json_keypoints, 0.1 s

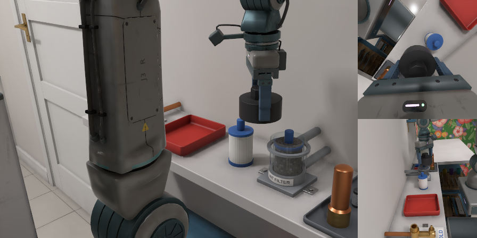R 413 58 162, 0 0 -100, 69 73 0, 85. Camera -192 -406 449, 59 71 -38, 75 -66 -6
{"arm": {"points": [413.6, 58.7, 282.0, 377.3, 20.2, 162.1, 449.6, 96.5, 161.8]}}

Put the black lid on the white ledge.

{"arm": {"points": [398.4, 106.4, 279.9, 356.5, 83.6, 160.1, 439.7, 128.8, 159.8]}}
